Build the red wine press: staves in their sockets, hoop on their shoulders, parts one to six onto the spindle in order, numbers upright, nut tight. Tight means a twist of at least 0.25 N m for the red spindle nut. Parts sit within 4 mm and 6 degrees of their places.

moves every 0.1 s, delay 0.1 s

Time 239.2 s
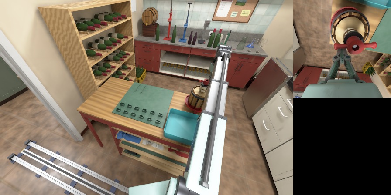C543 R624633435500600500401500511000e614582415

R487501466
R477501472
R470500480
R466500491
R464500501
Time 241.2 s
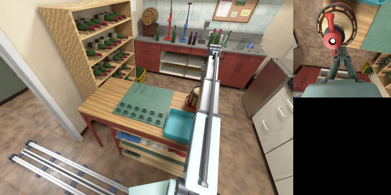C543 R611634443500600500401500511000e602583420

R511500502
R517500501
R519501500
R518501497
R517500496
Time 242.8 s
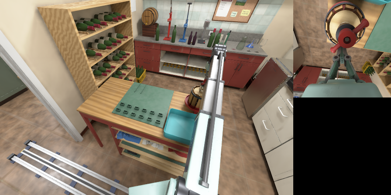C543 R619633442500600500401500511000e609582420

R508454495500500500540
R526458485500500500540
R543469475500500500540
R558480465500500500540
R566487461500500500540
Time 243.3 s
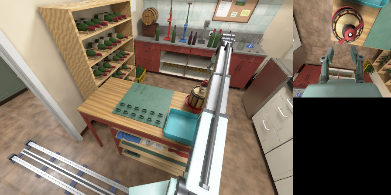C543 R625616439500600500401500511054e615567417

R567490460500500500532
R563492463
R549494471
R534496479
R518498489
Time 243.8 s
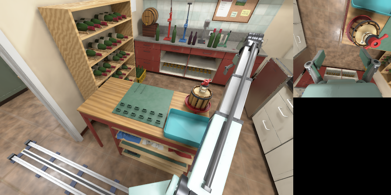C543 R650612424500600500401500511096e638563403

R508499495
hold
hold
hold
hold
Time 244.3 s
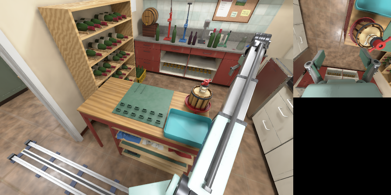C543 R656611420500600500401500511096e643563401

hold
hold
hold
hold
hold
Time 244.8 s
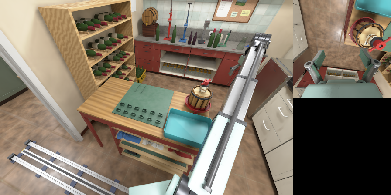C543 R656611420500600500401500511096e642563401

done
